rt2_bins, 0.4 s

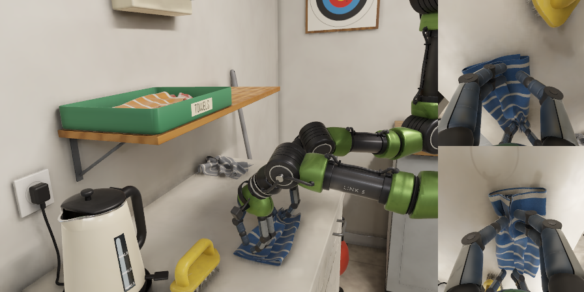R 442 21 33, 13 1 -99, -99 -6 -13, 8, tips 0 -13 145, 12 13 146, -12 13 146. L 453 202 33, 12 -4 -99, 95 -28 13, 15, tips 0 17 146, 12 -15 147, -12 -15 146. Base. Camera 164 905 482, 44 -86 -26, -89 -44 -5

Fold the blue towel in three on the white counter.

0 126 127 128 128 138 128 225 128 128 128 128 128 128 128 128 128 126 129 128 130 138 128 225 128 128 128 128 128 128 128 128 128 128 128 128
